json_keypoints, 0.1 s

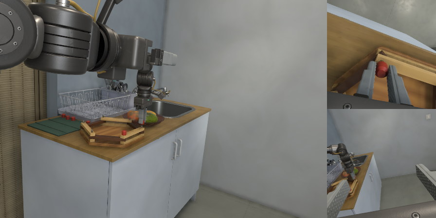R 589 -252 1287, 52 85 -9, 85 -52 0, 110. L 636 464 945, 0 0 -100, -47 -88 0, 20. Base. Camera 568 -764 1311, 13 96 -24, 99 -11 9
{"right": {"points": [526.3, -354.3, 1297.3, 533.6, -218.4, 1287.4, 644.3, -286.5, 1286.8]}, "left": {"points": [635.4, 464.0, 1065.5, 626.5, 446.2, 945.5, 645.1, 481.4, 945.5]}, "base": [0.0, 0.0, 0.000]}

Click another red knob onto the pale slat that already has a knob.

{"right": {"points": [526.0, -353.8, 1297.6, 533.2, -217.9, 1287.6, 644.0, -286.0, 1287.1]}, "left": {"points": [635.0, 464.7, 1064.0, 630.7, 455.6, 944.0, 640.0, 473.3, 944.0]}}
